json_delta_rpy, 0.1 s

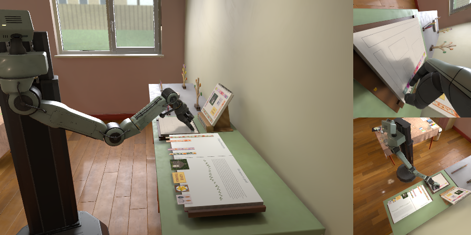R 48 797 3, 35 53 -77, -92 36 -17, 13, tips 20 32 149, 21 75 149, 8 52 89, -13 48 80. Base. Camera 1276 164 559, -86 38 -34, 40 92 1

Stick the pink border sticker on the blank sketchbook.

{"arm": {"position": {"x": -12.6, "y": 4.0, "z": -0.2}, "grip": 0.14, "index": {"index_x": -0.7, "index_y": 1.6, "index_z": 0.5}}}
